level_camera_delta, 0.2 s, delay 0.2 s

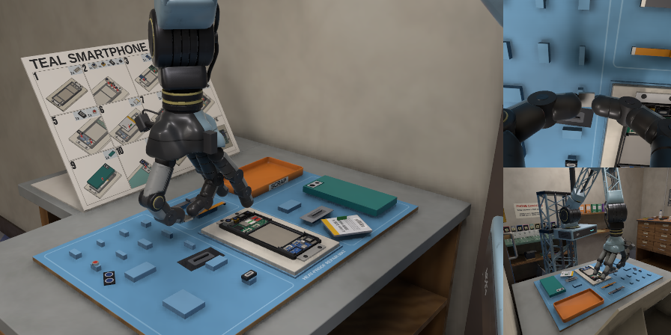R -104 393 785, -2 100 -2, 66 3 75, 9, tips 0 -18 158, 30 113 167, 0 15 161, -30 110 168. Camera 1308, 0 37 93, 100 0 0

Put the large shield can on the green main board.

R572505518498500502491t500502499i500503498m500497498r500500500
